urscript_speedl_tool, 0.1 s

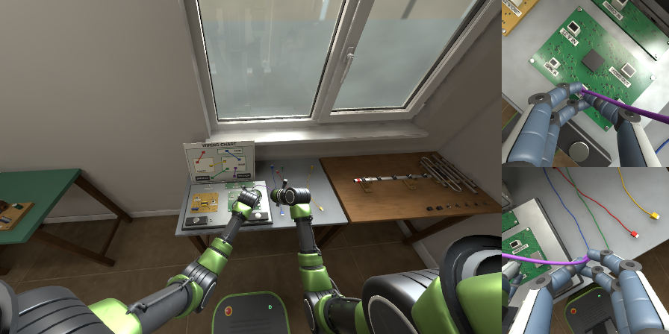R 154 758 449, 19 91 37, 94 -6 -34, 0, tips 0 -7 144, 12 11 146, -12 -3 142. L -19 846 483, -27 93 26, 74 2 67, 0, tips 0 5 143, 12 -13 147, -12 3 142. Base. Camera 1668, 0 74 67, 100 0 0

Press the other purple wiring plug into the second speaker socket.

speedl(in_tool([0.000, 0.000, 0.000, 0.00, 0.00, 0.00]), a=5) # right
rq_move(255) # right
set_thumb([0.000, 0.000, 0.000]) # right
set_index([0.000, 0.000, 0.000]) # right
set_middle([0.000, 0.000, 0.000]) # right
speedl(in_tool([0.009, -0.009, 0.007, 0.00, 0.00, 0.00]), a=5) # left
rq_move(255) # left
set_thumb([0.000, 0.000, 0.000]) # left
set_index([0.000, 0.000, 0.000]) # left
set_middle([0.000, 0.000, 0.000]) # left
set_base([0.000, 0.000, 0.00])
